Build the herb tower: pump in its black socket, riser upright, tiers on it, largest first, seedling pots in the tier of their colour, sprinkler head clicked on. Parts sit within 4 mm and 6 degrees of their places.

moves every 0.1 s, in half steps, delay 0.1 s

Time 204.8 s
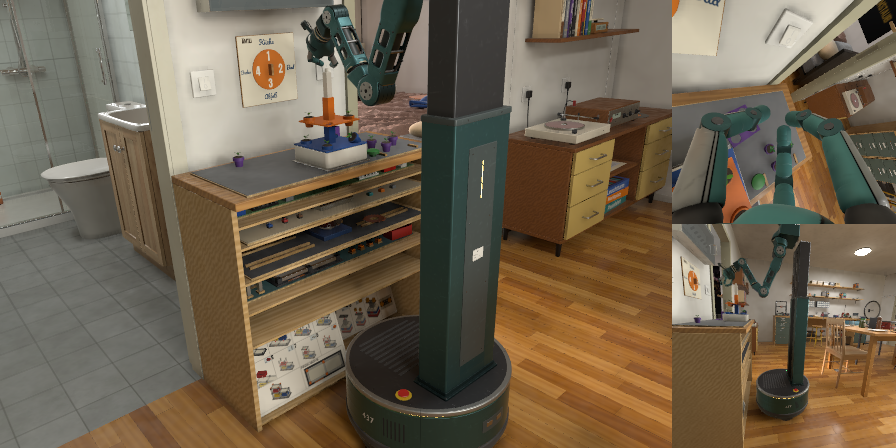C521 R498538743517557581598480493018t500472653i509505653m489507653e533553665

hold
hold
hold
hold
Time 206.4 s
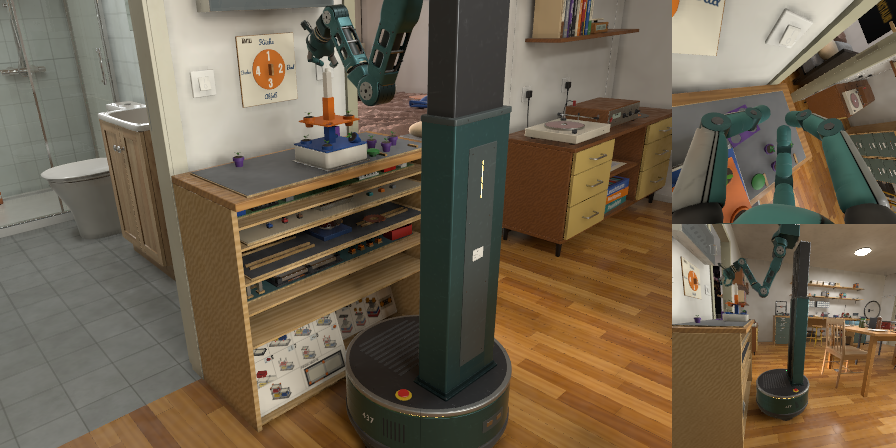C521 R498538743517557581598480493018t500472653i509505653m489507653e533553665

R500484500t500506500i510506500m492504500
R502470501500498500500t500500499i515508500m488507500
R502474510497488500500t500493500i518510500m484509500
R504496520494476498500t500488500i515509500m485509500
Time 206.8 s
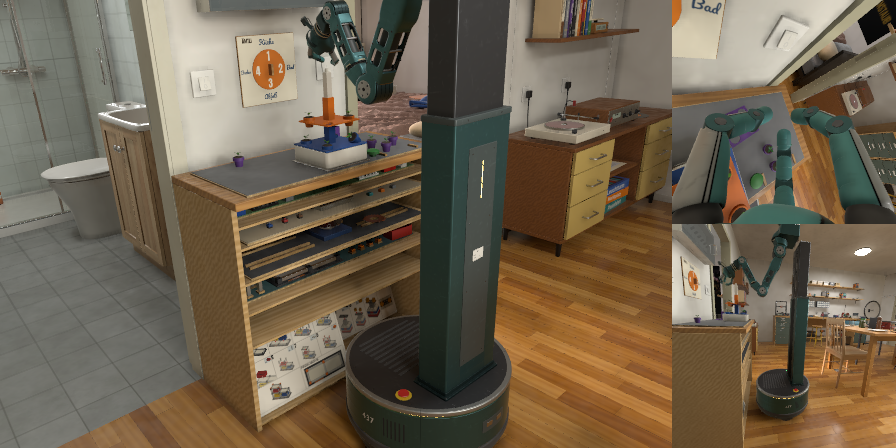C521 R498534743516557581598480494029t500475652i519511653m481511653e532552667

R506530529493464496500i510506500
R508560534491454498500
R511578533492450501500
R511584533492448503500
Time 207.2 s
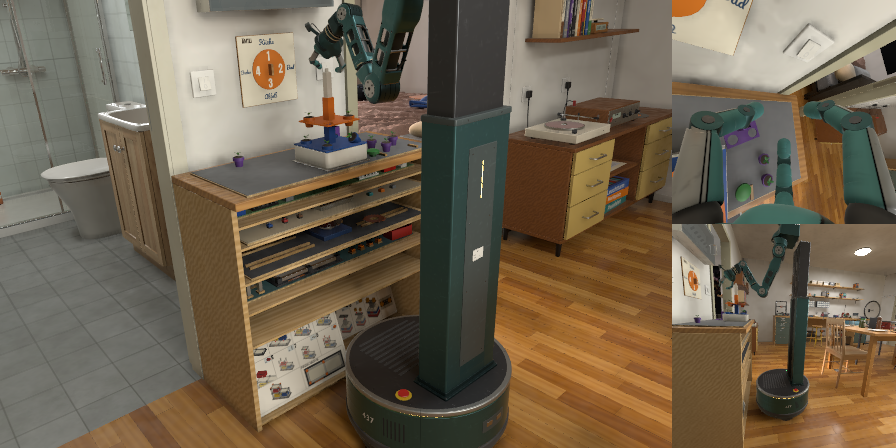C521 R499544750492561579594479526056t500464652i531518653m469518653e541553669

R511588533493446508500
R510590530494448513500
R512590526495450517500
R513588525497454519500
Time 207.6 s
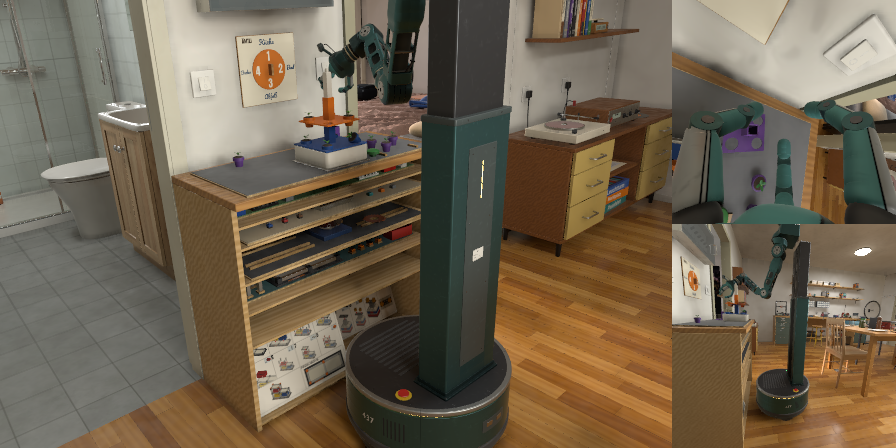C521 R500563756460563567579488560056t500464652i531518653m468518653e549554670

R513586522498458520500
R512584516500462521500
R511576509501472517500
R506568505499482513500
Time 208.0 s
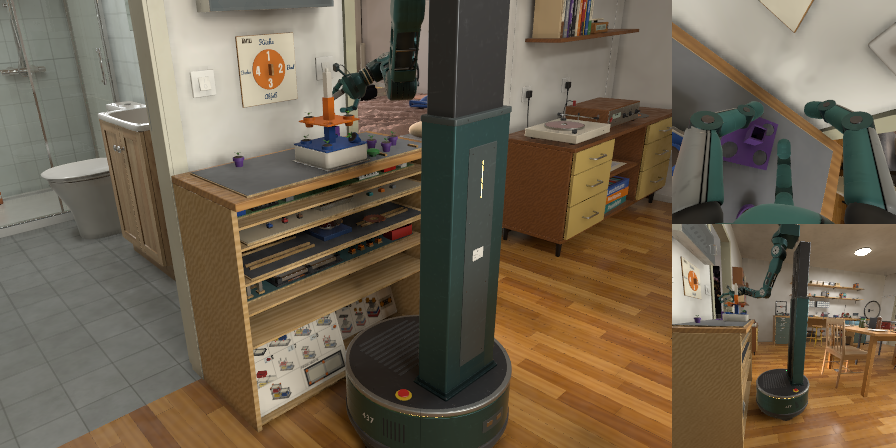C521 R502578759437556554564498577056t500464652i531518653m468518653e552552675

R502560501500490506500
R500546500
R501526498
hold
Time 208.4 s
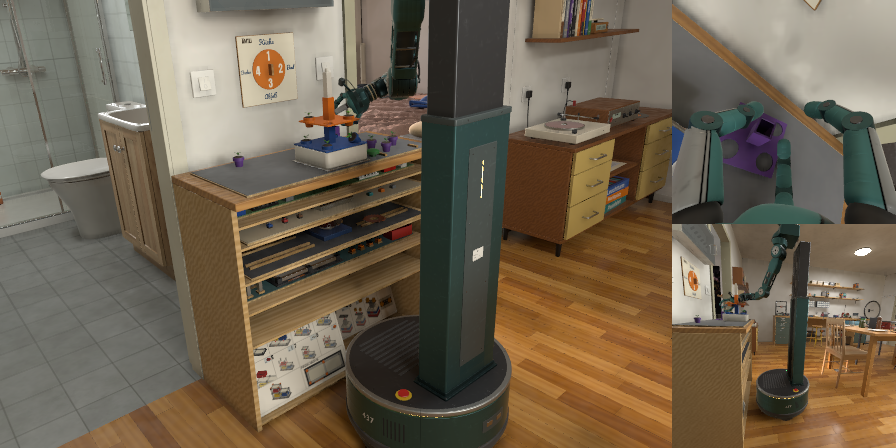C521 R503589760431553550559500581056t500464652i531518653m468518653e554550680

R500502500
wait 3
Rt500492500i492496500m508495500
hold
hold
